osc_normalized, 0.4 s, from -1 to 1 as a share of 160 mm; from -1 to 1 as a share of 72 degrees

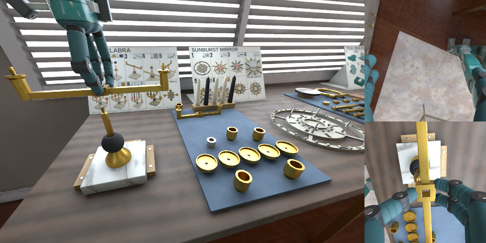R 489 -64 208, 1 0 -100, 93 -36 0, 20, tips 0 -18 144, 12 19 146, -12 19 145. L 221 468 396, 0 0 -100, 0 -100 0, 126, tips 0 75 145, 12 -74 147, -12 -74 147. Base. Head -34 30. Camera 182 -51 278, 72 -48 -50, -56 -83 0

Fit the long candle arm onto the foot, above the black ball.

[-0.078, 0.049, -0.083, 0.002, -0.009, 0.000, 0.92, 0.000, 0.000, 0.000, 0.000, 0.000, 0.000, 0.000, 0.000, 0.000, 0.000, 0.000, 0.000, 0.000, 0.000, 0.000, -1.00, 0.000, 0.000, 0.000, 0.000, 0.000, 0.000, 0.000, 0.000, 0.000, 0.000, 0.000, 0.000, 0.000, 0.000]
